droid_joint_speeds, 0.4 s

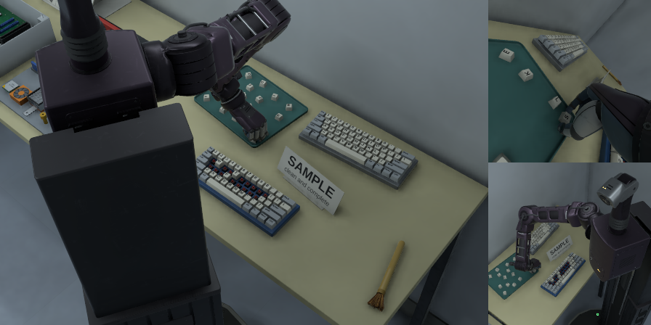R joints 69 48 -133 86 -101 69 8, 304 -361 18, 0 0 -100, -76 -65 0, 11, tips 12 23 104, 13 56 105, 6 37 62, -8 34 55, -18 33 50. Torso joints 809. Base. Camera -781 -10 1260, 62 -18 -76, -31 -95 -2

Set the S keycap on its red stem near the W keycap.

[0.00, 0.00, 0.00, 0.00, 0.00, 0.00, 0.00, 0.96, 0.000, 0.013, 0.000, 0.000, -0.014, 0.000, 0.000, 0.000, 0.000, 0.000, 0.000, 0.000, 0.000, 0.000, 0.000, 0.000, 0.000, 0.000, 0.000]
